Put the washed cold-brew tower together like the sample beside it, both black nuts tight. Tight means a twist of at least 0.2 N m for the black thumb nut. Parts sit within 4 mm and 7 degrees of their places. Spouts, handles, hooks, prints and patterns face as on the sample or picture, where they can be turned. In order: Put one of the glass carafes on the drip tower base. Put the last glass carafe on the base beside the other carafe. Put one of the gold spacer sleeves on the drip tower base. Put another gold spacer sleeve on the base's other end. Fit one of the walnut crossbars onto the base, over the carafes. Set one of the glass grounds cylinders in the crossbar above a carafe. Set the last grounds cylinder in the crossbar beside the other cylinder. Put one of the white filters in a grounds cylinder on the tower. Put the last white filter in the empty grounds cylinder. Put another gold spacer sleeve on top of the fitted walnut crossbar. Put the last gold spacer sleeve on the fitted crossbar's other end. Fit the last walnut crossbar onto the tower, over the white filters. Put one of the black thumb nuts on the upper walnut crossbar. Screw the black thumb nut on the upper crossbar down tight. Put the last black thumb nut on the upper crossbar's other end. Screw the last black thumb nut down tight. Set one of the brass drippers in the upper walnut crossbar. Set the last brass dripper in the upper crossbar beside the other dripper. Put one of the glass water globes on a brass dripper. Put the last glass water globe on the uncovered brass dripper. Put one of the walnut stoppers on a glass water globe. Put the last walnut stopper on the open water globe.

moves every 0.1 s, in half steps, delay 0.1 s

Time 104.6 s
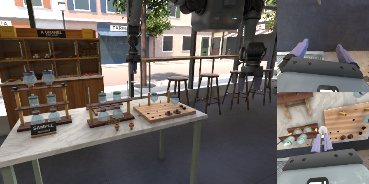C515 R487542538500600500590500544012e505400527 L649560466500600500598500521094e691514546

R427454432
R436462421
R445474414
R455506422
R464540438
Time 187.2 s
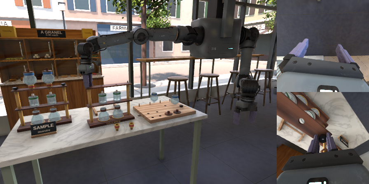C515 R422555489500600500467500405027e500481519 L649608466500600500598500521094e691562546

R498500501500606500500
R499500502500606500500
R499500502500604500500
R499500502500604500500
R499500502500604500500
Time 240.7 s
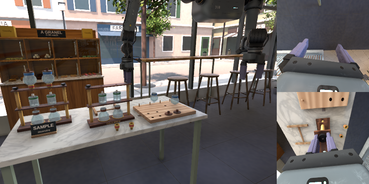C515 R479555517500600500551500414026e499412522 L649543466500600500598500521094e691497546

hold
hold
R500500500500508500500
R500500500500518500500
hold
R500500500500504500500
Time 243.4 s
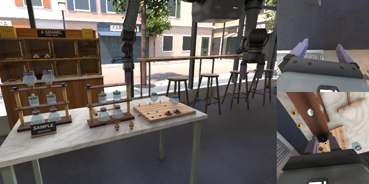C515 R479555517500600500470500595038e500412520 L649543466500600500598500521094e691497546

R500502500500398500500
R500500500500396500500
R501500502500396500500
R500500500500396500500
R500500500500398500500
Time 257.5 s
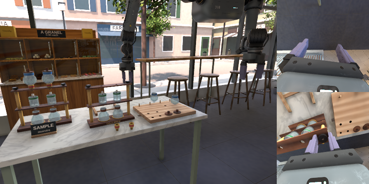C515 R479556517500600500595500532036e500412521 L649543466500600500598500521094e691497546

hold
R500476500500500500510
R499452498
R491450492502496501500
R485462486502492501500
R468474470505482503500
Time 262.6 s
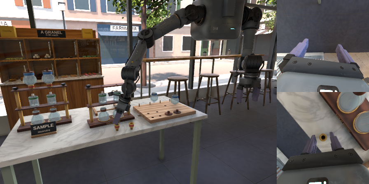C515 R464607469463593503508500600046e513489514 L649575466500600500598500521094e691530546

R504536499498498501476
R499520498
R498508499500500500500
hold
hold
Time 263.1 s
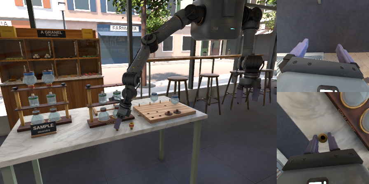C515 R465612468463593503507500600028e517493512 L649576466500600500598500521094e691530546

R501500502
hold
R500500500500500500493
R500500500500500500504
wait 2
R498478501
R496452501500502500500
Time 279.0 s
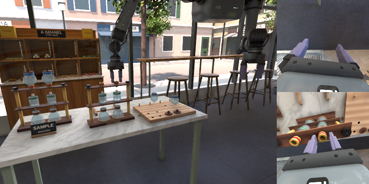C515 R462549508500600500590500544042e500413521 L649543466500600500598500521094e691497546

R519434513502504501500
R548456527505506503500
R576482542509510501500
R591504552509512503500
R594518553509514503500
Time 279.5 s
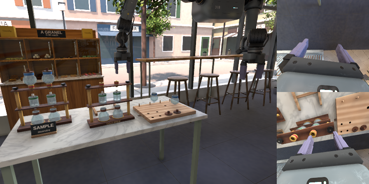C515 R477540517497600505593501537067e502398519 L649543466500600500598500521094e691497546

R594528553511514503500
R594532553511512503500
R595534552511512503500
R593534551511512503500
R593534551511512501500
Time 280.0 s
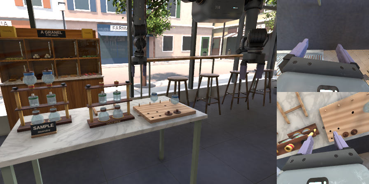C515 R503548531496599516597500525067e501404520 L649543466500600500598500521094e691497546

R591534552509514501500
R591534552509514503500
R594534553511512503500
R593534551511512501500
R593534551511512501500
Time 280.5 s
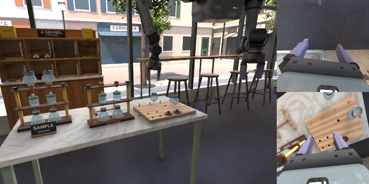C515 R529558545496596526599500513067e500421522 L649543466500600500598500521094e691497546

R594532553511514501500
R593532551511514501500
R593534551513512500500
R593534551512512498500
R590538550510512499500
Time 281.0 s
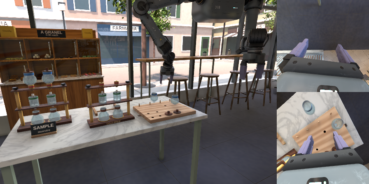C515 R555567559500593536600500500067e504445527 L649543466500600500598500521094e691497546

R585546547508512500500
R568566538508510500500
R546580526506506500500e546578515
R522568512
R507548502
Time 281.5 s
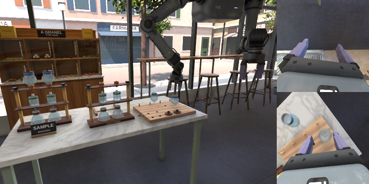C515 R571584568503591542600500493067e515467532 L649543466500600500598500521094e691497546

R498524499
hold
R499500498
hold
hold
R500520500
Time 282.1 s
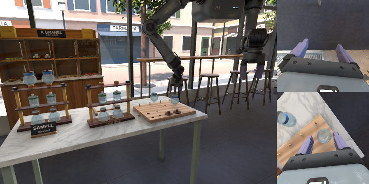C515 R571588568503591542600500493067e516469533 L649543466500600500598500521094e691497546

R500538500
R502542501
R500534500500500500476
R499520498
R499508498
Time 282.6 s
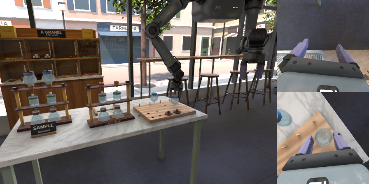C515 R571597568503591542600500493065e521474534 L649543466500600500598500521094e691497546

hold
R500500500
hold
R500500500500500500493
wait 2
R500478500
R500458500
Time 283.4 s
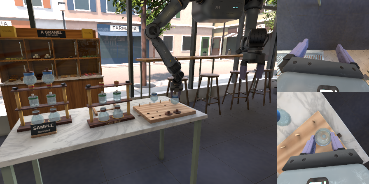C515 R571595568503591542600500493050e520473534 L649543466500600500598500521094e691497546

R496450499
R487450500
R459452496500492500500
R428454491500486500500
R410456488502484499500
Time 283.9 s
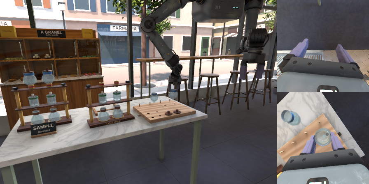C515 R563582567501591542600500498050e511461532 L649543466500600500598500521094e691497546

R404456486502484499500
R402458486500482500500
R400460487500482500500
R400462487500482500500
R399462485500482500500
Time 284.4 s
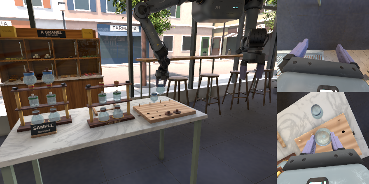C515 R538571564495591542599500513050e504445528 L649543466500600500598500521094e691497546

R399462485501482502500
R400460487501482502500
R400460487500482500500
R399462485500482500500
R399462485500482500500
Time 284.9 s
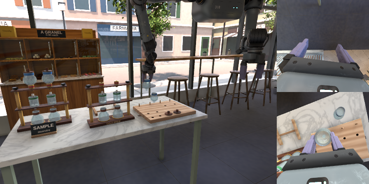C515 R507559559486591540595500532050e500423523 L649543466500600500598500521094e691497546

R401462484500482500500
R400460482500482500500
R401460478500482500500
R403460469500480500500
R409460461501480502500
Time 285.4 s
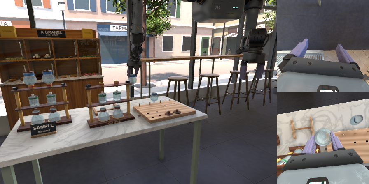C515 R480549554480591537587500549050e500410520 L649543466500600500598500521094e691497546

R414458451501480502500e502468501
R418458444498480501500e504468499
R423460434498480501500
R432462427500480500500
R441464418500480500500
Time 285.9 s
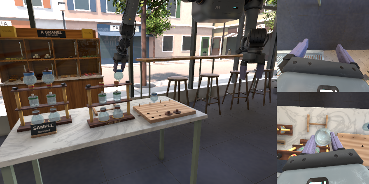C515 R460538539473591532578500563050e501404519 L649543466500600500598500521094e691497546

R446464414500480500500
R453466408501480502500
R458466404501482502500
R463468405500482500500
R464470409500482500500
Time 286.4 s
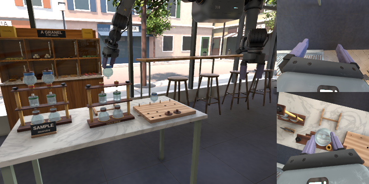C515 R446529514468591527565500576050e502401517 L649543466500600500598500521094e691497546

R470484423500486500500
R478502442500490500500
R488520466500494500500
R493530485
R497522497499498502500
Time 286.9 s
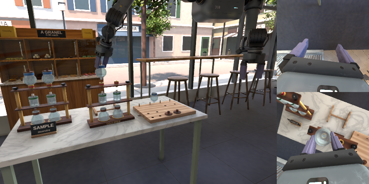C515 R440528498466591524557500582050e501409517 L649543466500600500598500521094e691497546

R500508500
R500500500500500500500
hold
hold
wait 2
R500502500
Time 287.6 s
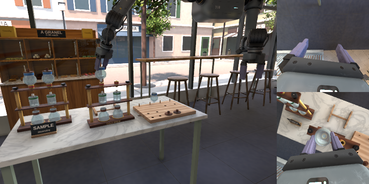C515 R439530498465591524556500583050e501412517 L649543466500600500598500521094e691497546

R502504499
R502508499
R502510499
R500510500
R500510500
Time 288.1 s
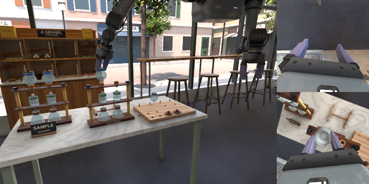C515 R440532498465591524556500583050e501415518 L649543466500600500598500521094e691497546

R500510500
R500512500
R500512500
R500510500
hold
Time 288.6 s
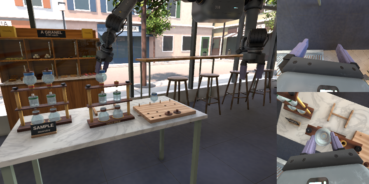C515 R440535498465591524556500583050e500418519 L649543466500600500598500521094e691497546

hold
hold
hold
R500500500500500500514
hold
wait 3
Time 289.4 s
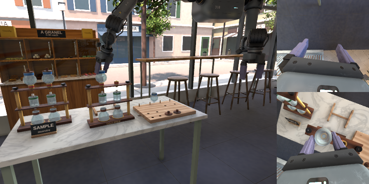C515 R440536498465591524556500583064e500418519 L649543466500600500598500521094e691497546

hold
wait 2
R500476500
R502450499500500500504
R501432502
R510434512500504500500
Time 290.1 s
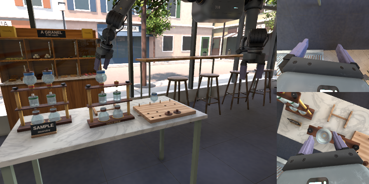C515 R440526498465590524556500583064e501408516 L649543466500600500598500521094e691497546

R529458533499508498500
R550488556499510498500
R563514571502510499500
R566530574502512499500
R564540572500512500500
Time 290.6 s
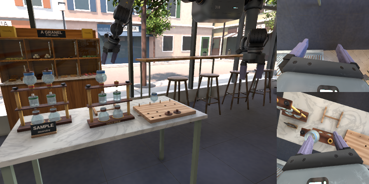C515 R454524513467591527564500577068e503395517 L649543466500600500598500521094e691497546

R563546571500510500500
R566548572500510500500
R563548571500510500500
R561550571499510498500
R563550571499510498500
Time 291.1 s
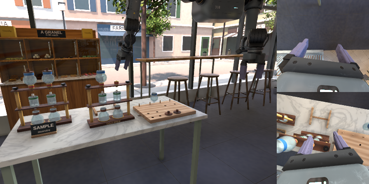C515 R471537533470591530571500570068e502400519 L649543466500600500598500521094e691497546

R565548570500510500500
R565548570500510500500
R563550571500510500500
R563550571500510500500
R563548571500510500500
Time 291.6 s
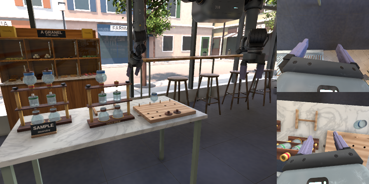C515 R489551552473591532578500563068e500413521 L649543466500600500598500521094e691497546

R563548571500510500500
R563548569500510500500
R563548569500510500500
R563548571500510500500
R563548571500510500500
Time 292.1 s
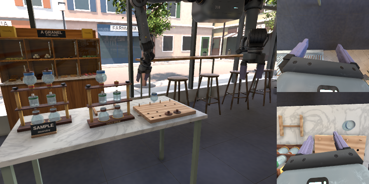C515 R507565572476591535583501555068e500431527 L649543466500600500598500521094e691497546

R563548571500510500500
R563548571499510498500
R565550570499510498500
R561550569502510499500
R556554560500510500500
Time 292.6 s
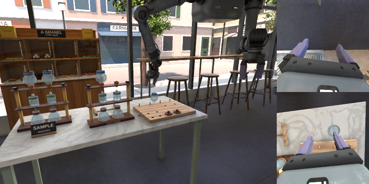C515 R525578591480591537588500547068e505450537 L649543466500600500598500521094e691497546

R544554549500508500500
R528550529
R511540509
R502522499
hold
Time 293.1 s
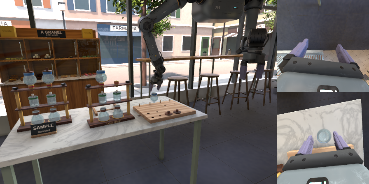C515 R531590598482591538590500544068e511462543 L649543466500600500598500521094e691497546

hold
hold
hold
R496520501
R493538504
R497542505
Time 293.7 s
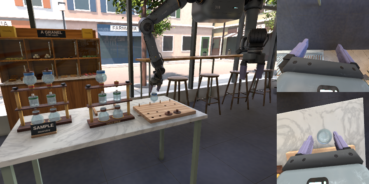C515 R531594598482591538590500544068e513465544 L649543466500600500598500521094e691497546

R500534500500500500476
R499522498
hold
hold
R500500500
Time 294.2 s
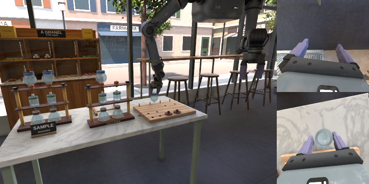C515 R530599599482591538590500544050e516468546 L649543466500600500598500521094e691497546

hold
hold
R500500500500500500493
R500500500500500500504
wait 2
R499478498
R494456495
R473448481
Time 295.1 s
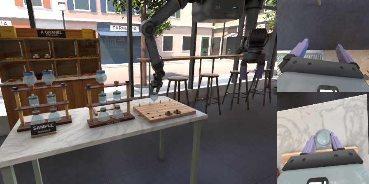C515 R530595598482591538590500544049e513465545 L649543466500600500598500521094e691497546

R453450464
R439448450
R431444444
R428444443
R427446441
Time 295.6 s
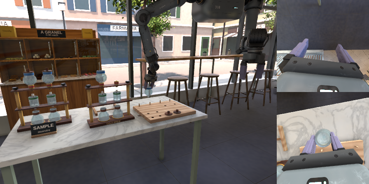C515 R513580585482591538590500544049e503447535 L649543466500600500598500521094e691497546

R429446440501500502500
R428444443
R428444443
R428444443502502499500
R429446440
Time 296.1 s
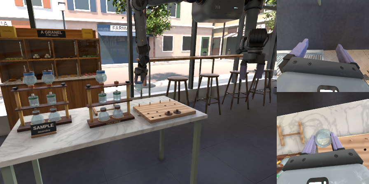C515 R494564569481590539590500543049e499427526 L649543466500600500598500521094e691497546

R429446438
R432444435
R438442433
R442444428501498502500
R447444424
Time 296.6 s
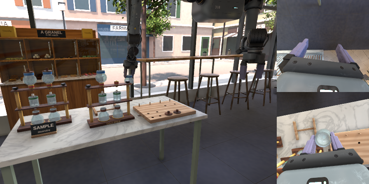C515 R476549551481590539590500544049e500411520 L649543466500600500598500521094e691497546

R455444420502500499500
R458444419
R464446415e505470496
R469446413501500502500e502478501
R476448409e503486497
